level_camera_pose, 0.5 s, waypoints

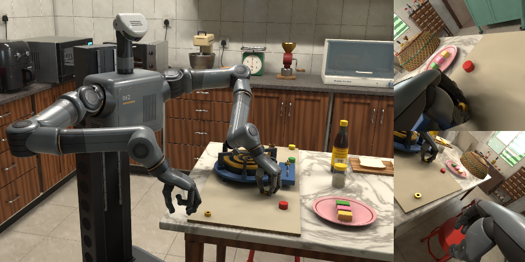R -35 557 1061, 0 100 0, 100 0 8, 30, tips 17 23 123, 26 70 125, 6 70 124, -13 40 66. L 272 652 1390, -1 100 0, -84 0 54, 13, tips 16 -28 124, 24 -57 125, 6 -57 124, -13 -40 66. Base. Camera 681, 1 29 96, 100 -2 0
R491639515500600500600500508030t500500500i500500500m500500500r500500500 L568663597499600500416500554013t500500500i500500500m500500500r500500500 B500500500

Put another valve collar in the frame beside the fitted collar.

R492639515500600500600500508031 L569655598500600500416500554000t505460482i498519492m500517490r500500495
